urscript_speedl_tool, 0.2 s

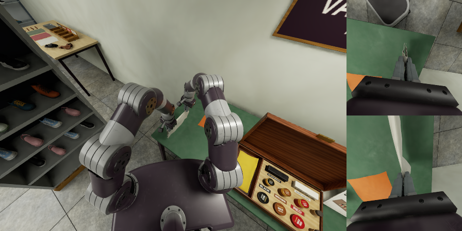R 101 696 541, -1 100 1, -80 -1 60, 8. L -29 695 376, 1 100 1, -80 0 60, 9. Base. Head -8 55. Camera 1672, 0 82 57, 100 0 0

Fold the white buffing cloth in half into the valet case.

speedl(in_tool([0.000, 0.000, 0.000, 0.00, 0.00, 0.00]), a=5) # right
rq_move(243) # right
speedl(in_tool([0.000, 0.000, 0.000, 0.00, 0.00, 0.00]), a=5) # left
rq_move(241) # left
set_base([0.000, 0.000, 0.00])
set_head([0.00, 0.00])
